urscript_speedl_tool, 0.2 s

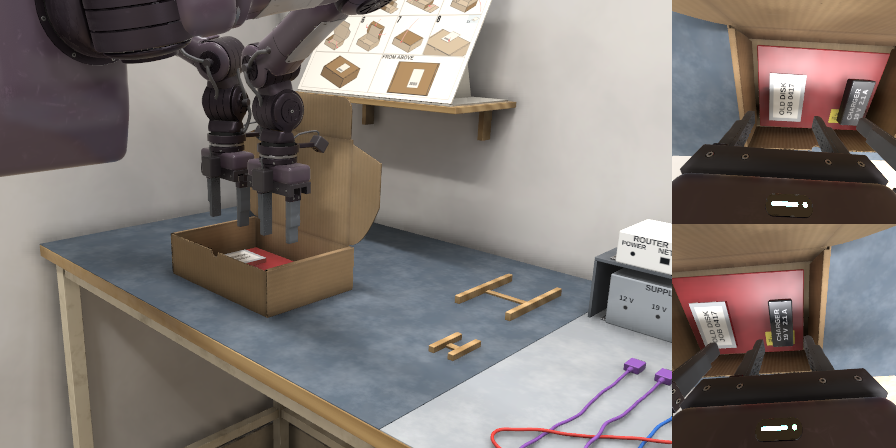R -93 322 1123, 0 100 0, 71 0 -71, 57. L -195 321 1231, 0 100 0, 66 0 -75, 83. Base. Camera 1239, 0 26 96, 100 -2 0

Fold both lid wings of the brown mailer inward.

speedl(in_tool([-0.007, 0.082, -0.140, 0.01, 0.02, -0.55]), a=5) # right
rq_move(140) # right
speedl(in_tool([-0.007, -0.098, -0.137, 0.04, 0.01, 0.53]), a=5) # left
rq_move(110) # left
set_base([0.000, 0.000, 0.00])
